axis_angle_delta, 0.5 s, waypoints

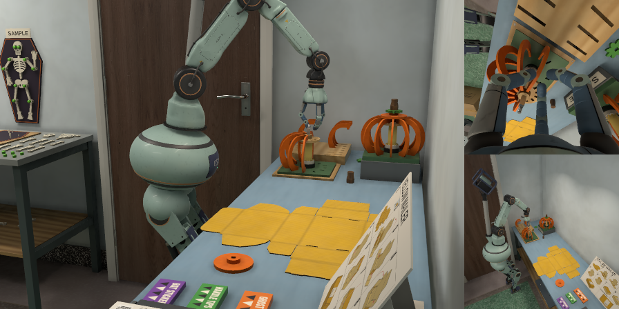R 429 133 942, -4 -1 -100, 99 -15 -4, 21, tips 0 -19 146, 15 9 146, -16 9 146. Base. Camera 447 -1857 1307, -16 96 -24, 99 17 -1

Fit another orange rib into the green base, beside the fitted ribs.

position: 4.2 7.3 2.0; rotation: 0.01 -0.01 1.00 36.7; gripper: 2.1; thumb: 0.0 0.0 0.0; index: 0.0 0.1 0.0; middle: 0.0 0.0 0.0
base: 0.0 0.0 0.0
